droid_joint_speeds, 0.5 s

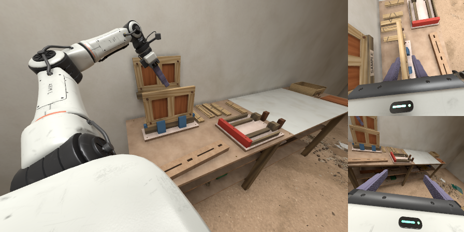R joints 13 59 50 120 -67 93 -22, 375 -335 420, 65 66 -38, 75 -64 18, 128. L joints 22 108 -8 72 -63 82 -29, 421 629 347, 50 -9 -86, -18 -98 0, 42. Torso joints 402. Base. Head 57 33. Camera 119 75 541, 46 70 -55, 84 -55 0

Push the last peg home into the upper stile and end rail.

[0.00, 0.00, 0.00, 0.00, 0.00, 0.00, 0.00, 0.00, 0.57, 0.20, -0.36, 0.81, 0.04, -0.09, 0.59, 0.67, 0.000, 0.000, 0.000, 0.000, 0.00, 0.00]
